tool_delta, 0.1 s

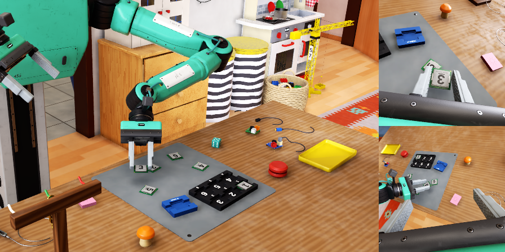R -324 453 1174, 75 65 -12, -28 15 -95, 110. L -95 697 1251, 7 58 -81, -100 0 -9, 37. Camera 1495, 2 42 91, 100 -5 0

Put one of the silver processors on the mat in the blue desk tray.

R500500500 L522476524516501490494
